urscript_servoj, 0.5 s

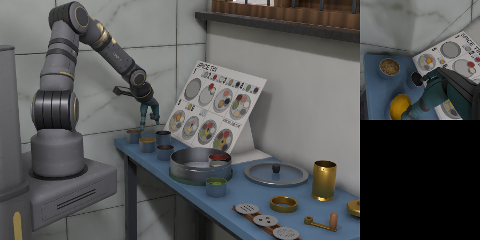R joints -39 32 -32 106 42 13 -26, 555 100 886, -1 -1 -100, 100 6 -1, 54, tips 12 -6 105, 13 84 105, 5 37 62. Torso joints 530. Base. Camera -802 -1004 1384, 78 56 -27, 59 -81 1
servoj([-0.6740, 0.5565, -0.5570, 1.8491, 0.7385, 0.2260, -0.4605])
rq_move(84)
set_thumb([0.012, -0.006, 0.105])
set_index([0.013, 0.084, 0.105])
set_middle([0.005, 0.037, 0.062])
set_torso([0.530])
set_base([0.000, 0.000, 0.0000])

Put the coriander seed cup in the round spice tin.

servoj([-0.8965, 0.8168, -0.6730, 1.6117, 0.7652, 0.2914, -0.2187])
rq_move(83)
set_base([0.000, 0.000, -0.0001])
